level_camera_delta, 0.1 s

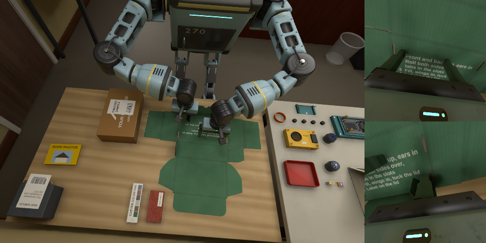R 47 777 437, 0 100 -1, -99 0 11, 0. L 177 791 355, 0 100 -1, -99 0 11, 99. Base. Camera 805, 5 88 47, 100 -5 0

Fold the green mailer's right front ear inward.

R519497511500500500501 L501516504501501500501
